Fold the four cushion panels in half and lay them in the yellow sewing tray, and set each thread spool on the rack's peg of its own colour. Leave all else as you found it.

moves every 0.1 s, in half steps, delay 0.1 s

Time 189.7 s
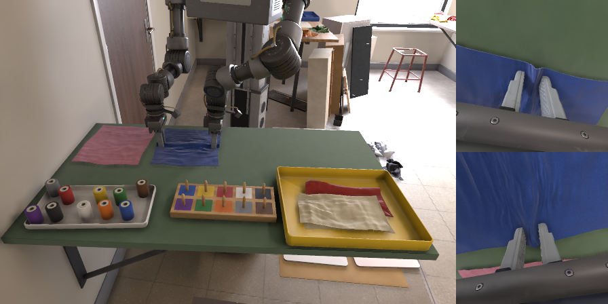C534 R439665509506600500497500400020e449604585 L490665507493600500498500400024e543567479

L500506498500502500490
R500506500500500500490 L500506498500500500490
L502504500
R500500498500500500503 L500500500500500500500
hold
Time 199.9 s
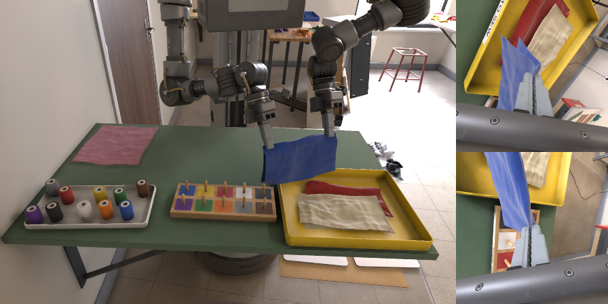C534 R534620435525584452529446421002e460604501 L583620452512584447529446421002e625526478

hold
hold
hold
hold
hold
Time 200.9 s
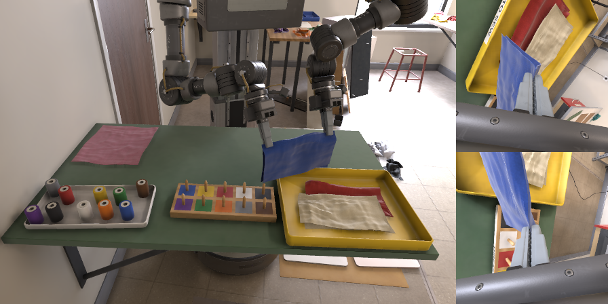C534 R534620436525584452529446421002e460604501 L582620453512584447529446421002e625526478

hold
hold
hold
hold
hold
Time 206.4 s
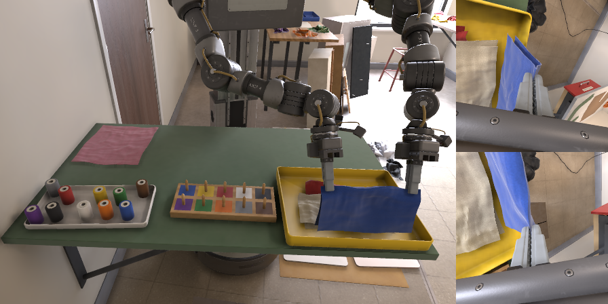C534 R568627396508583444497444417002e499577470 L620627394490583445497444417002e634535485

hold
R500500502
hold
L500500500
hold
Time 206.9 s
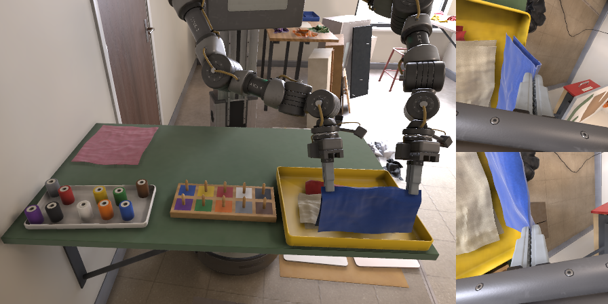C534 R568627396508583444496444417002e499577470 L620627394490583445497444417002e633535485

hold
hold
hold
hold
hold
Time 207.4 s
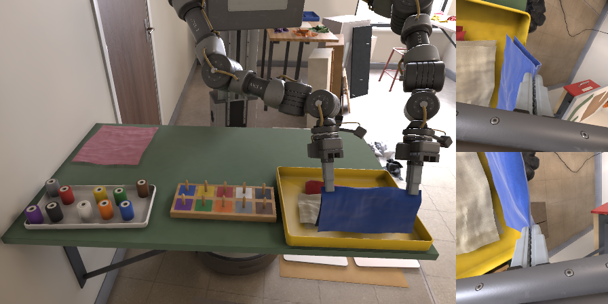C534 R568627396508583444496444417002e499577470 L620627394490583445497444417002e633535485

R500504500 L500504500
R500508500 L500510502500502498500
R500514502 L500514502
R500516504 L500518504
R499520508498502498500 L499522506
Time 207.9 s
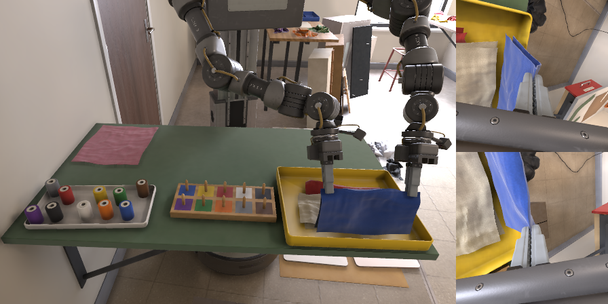C534 R568629396508583444496444417002e500577470 L620629394490583445495444417002e633536484

R499522510 L499522508
R499520512 L501520512
R500516516 L500518518
R501514524 L501514524
R500512532 L502510531
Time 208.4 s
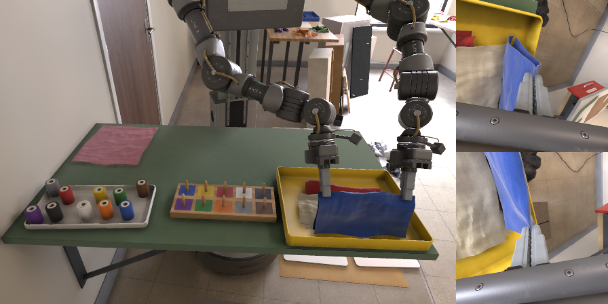C534 R568633399508582444495444417002e499579472 L619634396490583445496444417002e633540486

R500512534 L502510534e527492513
R502512534 L502510534
R502514532 L502512532
R501516528502500500500 L502516531
R501518526 L501520528502502500500
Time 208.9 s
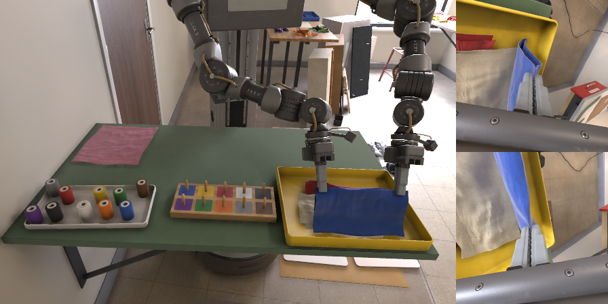C534 R569637408508582444495444417002e497583475 L620637405491583445496444417002e639539490

R501520526 L501520526
R501522526 L501522526
R501522526 L501522526
R501522526502500500500 L501524526502500500500
R501522526 L501522524
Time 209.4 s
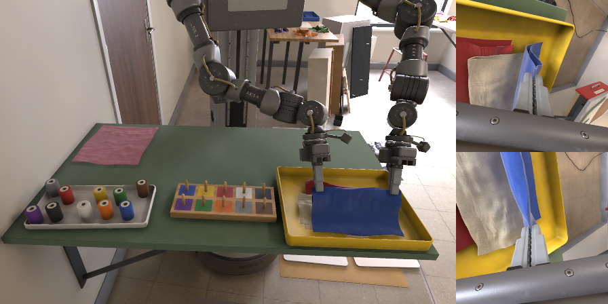C534 R569643414508583444496444417002e496585478 L620643412490583446495445417002e642541493

R501524524 L501522524
R501524524 L501522524
R501524524 L501524524
R501524524 L501524524e508522517
R501522522 L501524522e508524519
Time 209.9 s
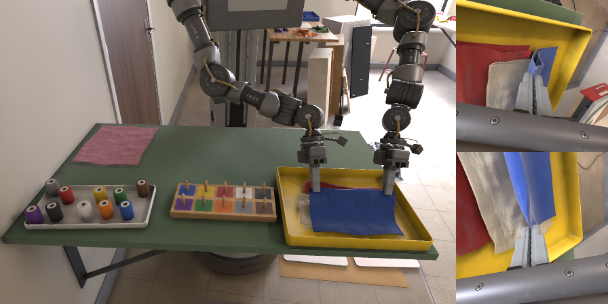C534 R569649420508583445496445417002e496588481 L621649418490584446495446416002e644545496

R502522520 L501524522
R502522520 L502522518
R500520518 L502520518
R500518516 L500516514
R501514512 L501514512
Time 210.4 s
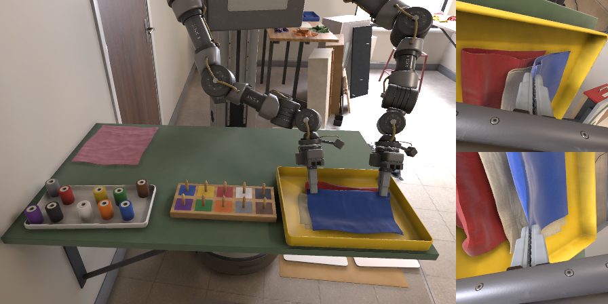C534 R570654425508583445496445417002e496589484 L621654423490584446495446416002e646549499

R501510508 L501512510
R499508506 L501508508
hold
hold
L498500500500500498500
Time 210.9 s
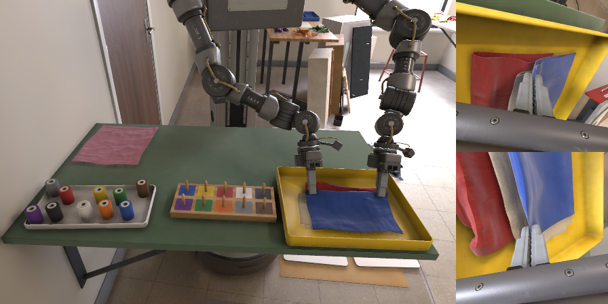C534 R570656427508583445496445417002e497590486 L621656425490584446495446416002e646551501

hold
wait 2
L500498500
R500500500500500498510 L500498500500500500510
R500498502500500498506 L500498502500500500506
R500498504500500500512 L500498504500500500512
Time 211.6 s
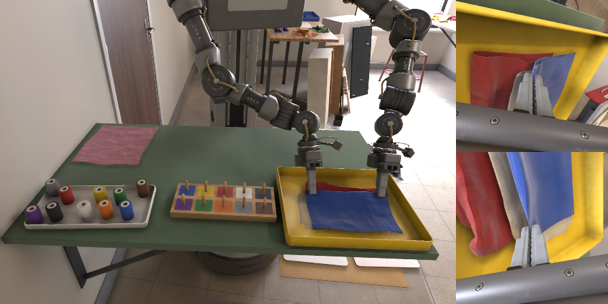C534 R570656427508583445496445416002e496590486 L621656425491584446495446416002e646551500

R499498506 L500496504
R501498506500500500509 L500496504500500500514
R500498504 L500498504
R500498504 L500498504
R500498502
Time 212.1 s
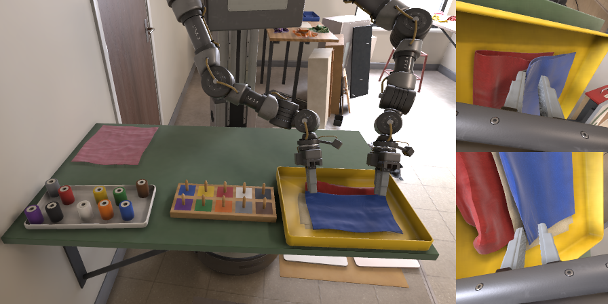C534 R570656428508583445496445416020e496590486 L621656426491584446495446416020e647551501

hold
hold
R499494508 L501494510
R500488520 L502488520
R500478530 L502478531
R502472536 L502472536
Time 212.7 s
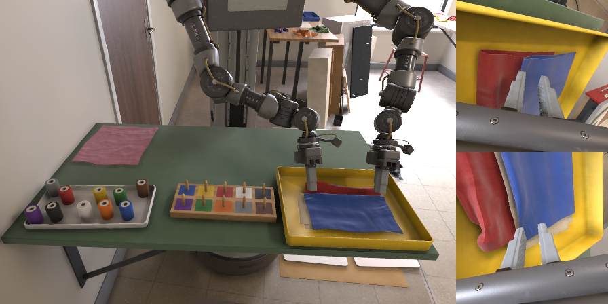C534 R570654430508583445496445416020e495591486 L621655427491584446495446416020e649549502

R502466534504500498500 L502466536504500500500
R502462531506498497513 L500462530506500501512
R501458526509498495500 L499458526508500501500e524458505
R501456524511498495524 L501456524510500501523
R500452520511498495500 L499452522512502501500
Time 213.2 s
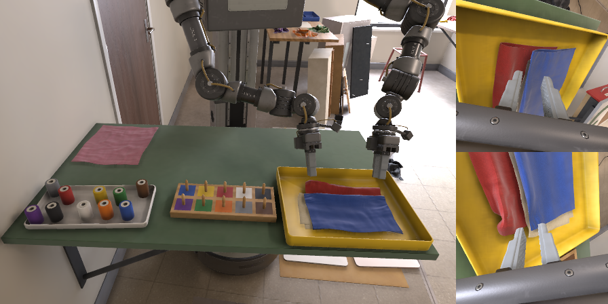C534 R570646438511585448495448414020e490592486 L622646436491585449496448414032e656542507

R500452516511496495530 L502450518512502501506
R501458512508496497500 L501458512510500501500
R499468506506498497500 L501470506506500501500
R500482502 L500484502
L500494500
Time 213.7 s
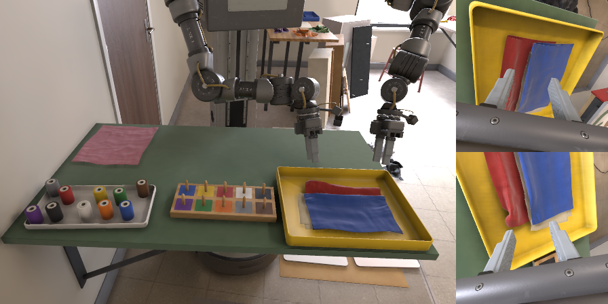C534 R570635442515588456496456410050e488594487 L622635440489589456496455411051e660532507

hold
hold
B499500500
B491500500
B476500499
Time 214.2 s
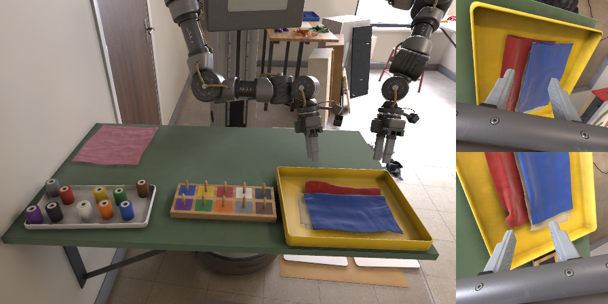C534 R571634442515589456496456410050e488594488 L622635440489589456496456410051e660532508

B461500496
B452501493
B452501493
L495492505500500500500 B459501495
B473501496
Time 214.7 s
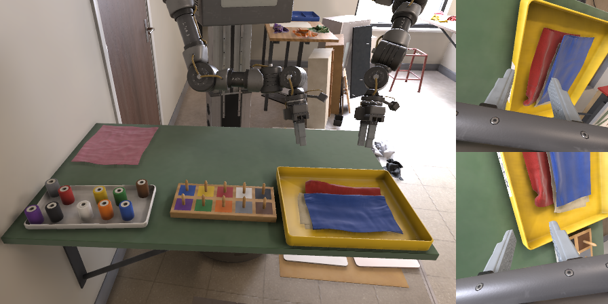C534 R564633465516588456496456410050e483594507 L616633463489589456496455411051e655532527

L504510484 B489501496
B499501494
B502501489
B501501480
B500501469
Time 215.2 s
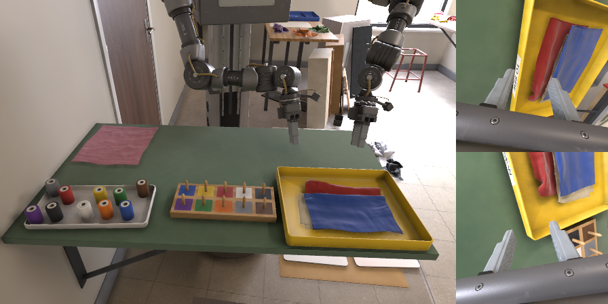C534 R559635466514589456493456410050e479594514 L611635462487590458493457410051e651532530

R493496505 B499501460
L496500498 B499501452
B500501444
B500501437
R498500500 L498500500 B500501432
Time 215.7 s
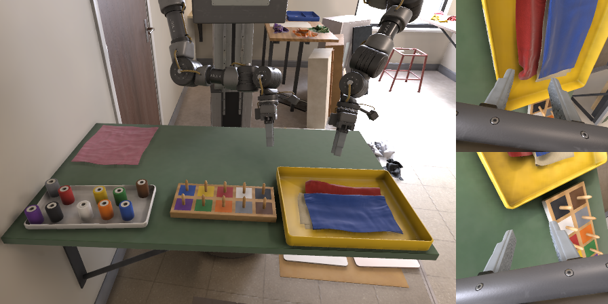C534 R536634460506589454477456413050e467594521 L586635447480590460477456413051e640532508

B500501428
B500501424
B500501421
L498500500 B500501420
B500501420
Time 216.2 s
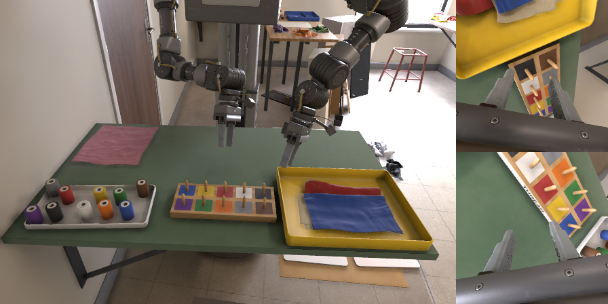C534 R498634459492589454453456423050e449594536 L542634432470590467453456423051e612532476

B500501420
B500501421
R498498502 B500501426
B501501430
B501501433
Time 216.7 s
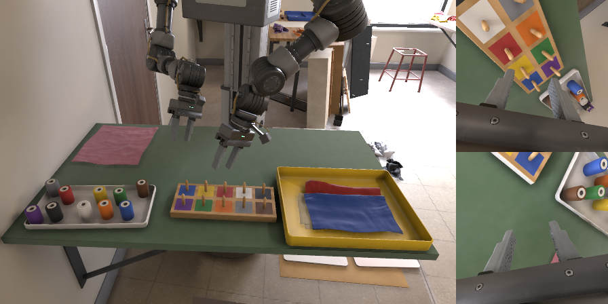C534 R460634469479589458433456440050e437594557 L495634430462590478433456440051e574532452

L502500498 B500501439
R502500500 B500501447
L504498500 B501501454
B501501462
B500501471
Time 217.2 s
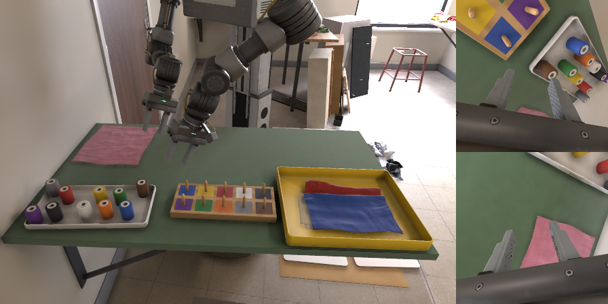C534 R436634482471588463422456456050e431594575 L462634437458590486422456456051e542532441

B500501480
R502500498 L502500500 B500501489
L504500500 B502501492
B506501484
L500500500 B511501466
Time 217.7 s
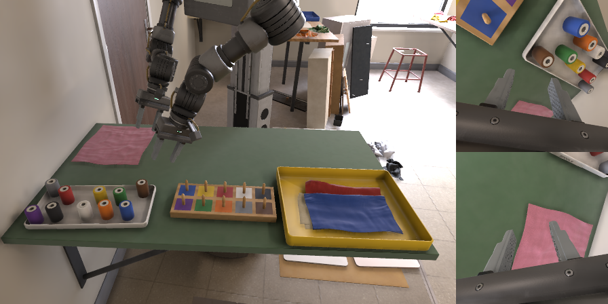C534 R430634486469588465419456460050e430594580 L453634440457590489419456460051e531532440

R494502499 B515500447
L490502501 B518500435
L490500503 B518500434
B516500439
B512500453
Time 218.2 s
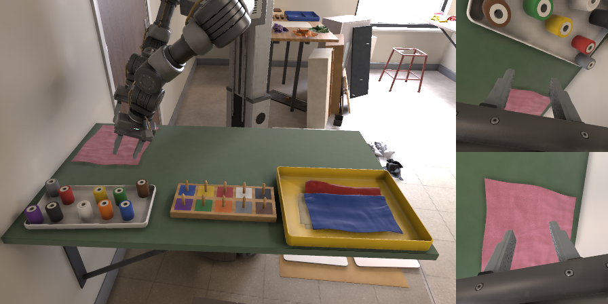C534 R405635498463589472413456476050e424594589 L419635448456590497413456476051e500532433

B507500472
L508498497
R506498499
hold
R500500498
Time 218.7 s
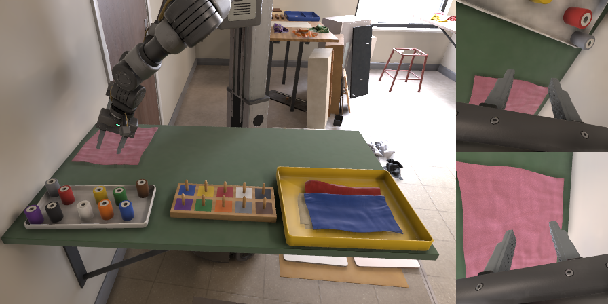C534 R398634504461588474412456482050e422594595 L409634453456590500412456482051e483532433

hold
hold
hold
hold
R501504512500502496500 L497504510500502496500
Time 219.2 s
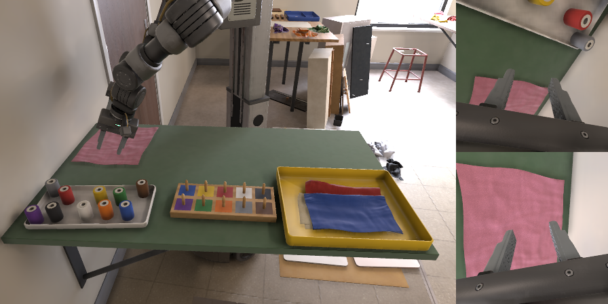C534 R398634503461589474412456482050e422594594 L409634453456590500412456482051e484532432

R499510528501506492500 L489508521499504492500
R496516548503510488500 L480514534499508488500
R497518560504512484500 L474518545498512484500
R498520566504512482500 L474520551498512482500
R498522568504514482500 L474520551498512482500
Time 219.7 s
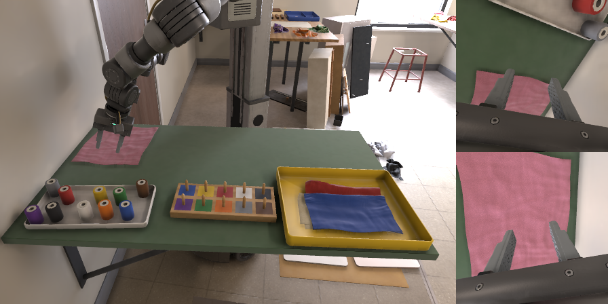C534 R398637513468592478407465487050e424597599 L405638460464593502407465488051e476533437

R498522566506514483500 L476520549498512482500
R498522564506514483500 L474520549498512482500
R498522566506514483500 L474520549498512482500
R498520564504514484500 L476520548498510484500e434508563
R498516552504512486500 L481516540500508486500
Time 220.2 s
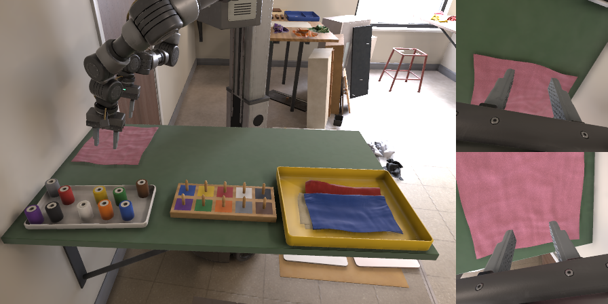C534 R397643530481597486402480497050e432602609 L398643472480598504402480498051e459535450

R499512538503508490500 L485510528499506490500
R500506518 L492506513499504494500
R501502506
hold
hold
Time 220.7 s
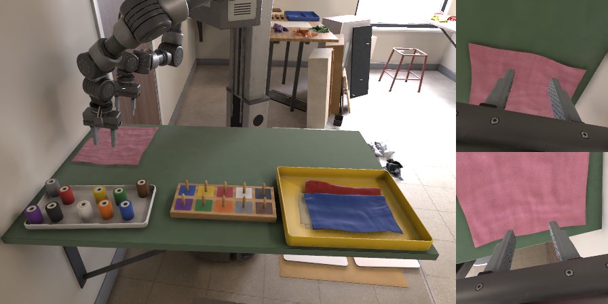C534 R397645536486598488401486502050e436604612 L396645477486599504401486502051e450537459

hold
R500510502500502498500 L498508502500502498500
R500520504501502494500 L496520503500502496500
R500532504501504492500 L493532505501502494500
R499540506501504490500 L491538505499504492500
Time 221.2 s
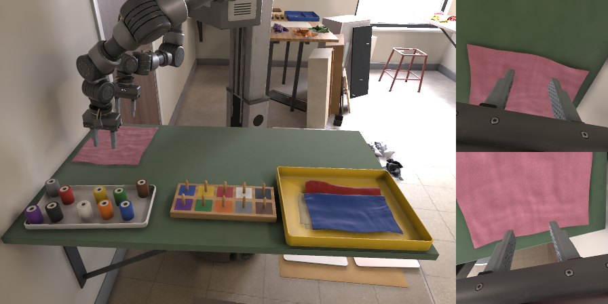C534 R397648537488599488401488503050e438604612 L395648478488599504401488503051e450538461

R501544506503504490500 L491542505499504490500
R501544508503504490500 L489544507499504490500
R499542508501504490500 L489544507499504490500
R499540508501504490500 L489542507499504492500
R501534506501504492500 L493536505499504492500
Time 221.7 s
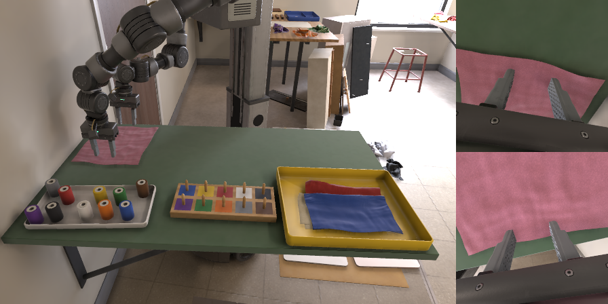C534 R397659538496599490400497506050e443604608 L393659479497600504400497507051e444548475

R500526504503504494500 L496526503e491548573
R500514502 L496512502e496532548
R500504500500500500500 Le498512516
hold
L500500500
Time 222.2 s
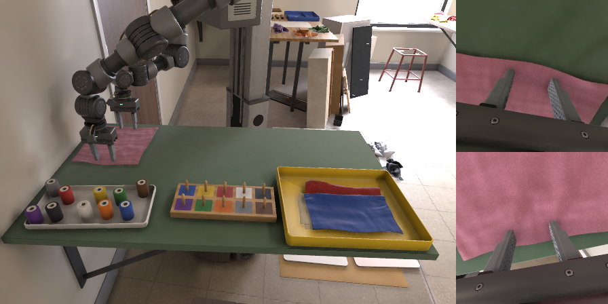C534 R397663539500600491400500508050e444604605 L392663480500600504400500508051e442557489

hold
R500502502
R500504500 L500504500
R500506500 L500506500
R500504498 L502506502
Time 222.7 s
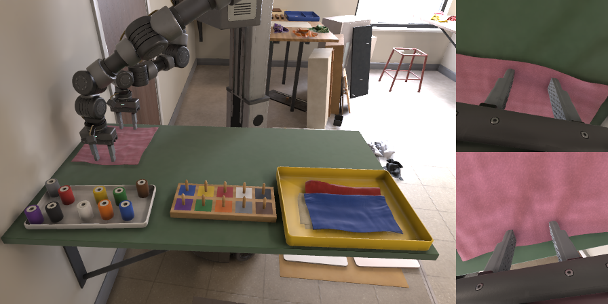C534 R397664539500600491400500508050e444604605 L392664480500600504400499508051e442557489

R500504500 L500504500
R500506500 L500506500
R500506500 L500506500
R500506500 L500506500
R500506500500500500490 L500508500500500498490
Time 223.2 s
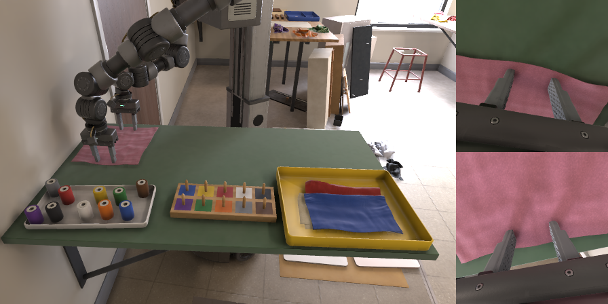C534 R397664539499600491400500508050e444604605 L392665480500600504400499508050e442559492

R500506500500500500490
R500506500500500500490
hold
L502506500
hold
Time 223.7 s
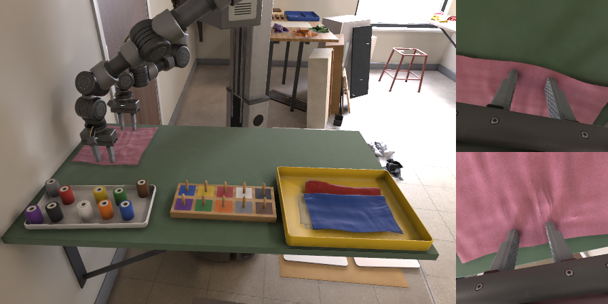C534 R397665539499600491400500508040e444604605 L392665480500600504400500508041e442561495

R498508500500500498490 L502506500500500500490
R500506500500500498490 L502504500500500500490
R500506500500500500490
hold
R500506500500500500503 L500506500
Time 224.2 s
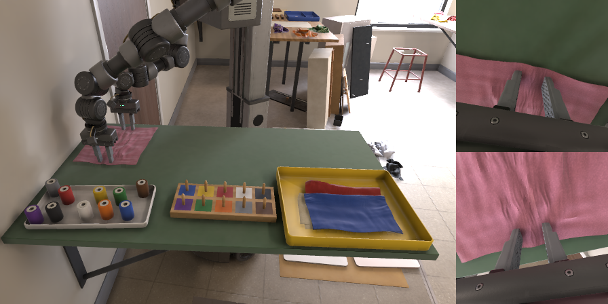C534 R397665539499600491400500508030e444604605 L392665480500600503400500508031e442560495

hold
R500506500500500498490 L500504500500500500490
R500506500500500498490 L500504500502500500490
L500506500502500500490
L502506500500500500497
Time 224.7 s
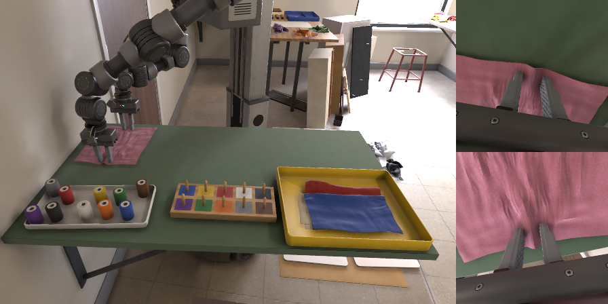C534 R397665539500600491400500508023e444604605 L392665480500600504400500508027e442560495

L502506500500500500504
hold
R502506500500500500490 L502504500500500500490
R502506500500500500490 L502504500500500500490
R502506500500500500490 L502506500500500500490
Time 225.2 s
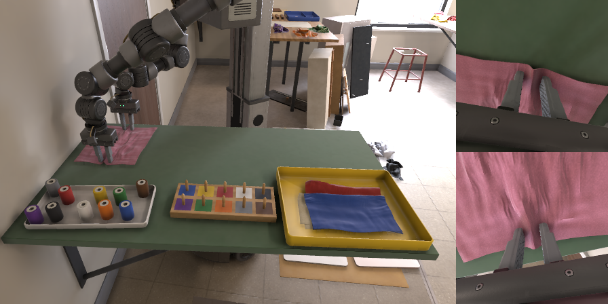C534 R397665539499600491400500508016e444604605 L392665480500600503400500508018e442560494

R500506502500500498503
R500506502500500498494 L500506500502500500492
L500506500502500500492
L500506500500500500492
R500508500
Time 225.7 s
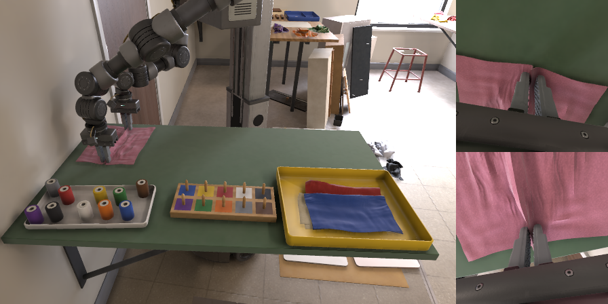C534 R397664539500600491400500508006e444604605 L392665480500600504400499508006e442560494

R500506500500500500503 L500504500500500498504
hold
R500506500500500500495 L500506500500500500495
hold
hold
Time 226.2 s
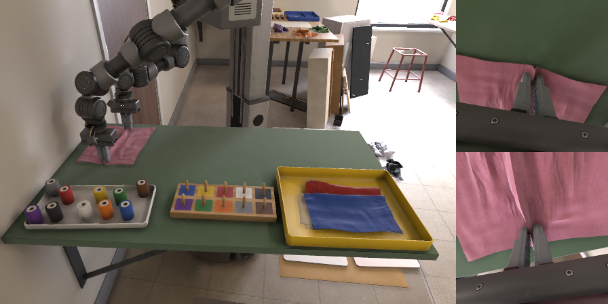C534 R397664539499600491400500508004e444604605 L392665480500600503400500508003e442561496

hold
R500508500
hold
L502506500502500500490
hold
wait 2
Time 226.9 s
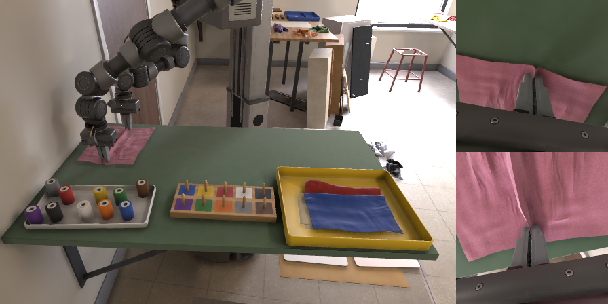C534 R397665539499600491400500508002e444604605 L392665480500600504400499508002e442560495

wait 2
R498498500500500502500 L506502499e506488470
R500488500501500506500 L504490500502500504500e508474432
R500474500501500510500 L500474500503500510500
R502462498502500514500 L496456500502500514500
R500452500502500518500 L498446500502500518500
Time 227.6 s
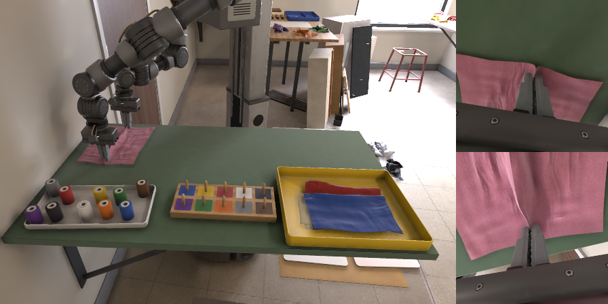C534 R397661539494600492400495508002e443604607 L392662480496600504400495508002e444556483

R498446500502500520500 L502442500502500520500
R496446500500498520500 L504442500501498522500
R494448497500494520500 L504444498503496523500
R493448495498490520500 L511448495504492521500
R493450493496488520500 L513448492504490521500
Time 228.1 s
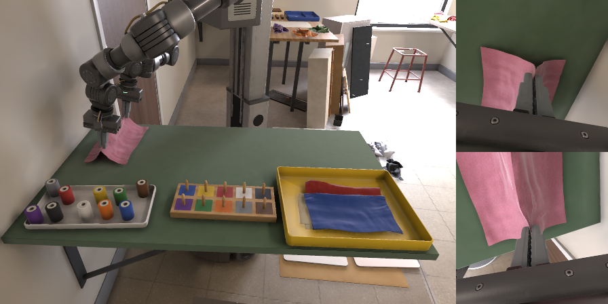C534 R396648538477597492403477505002e431604616 L392648479478597505403477506002e455547459

R493452493496488520500 L519452490502488518500
R491456493496486518500 L519454492502488518500
R491458493496486516500 L521456494502486518500
R491460491496484516500 L519458494500484516500
R489462491498482516500 L521464496500484514500
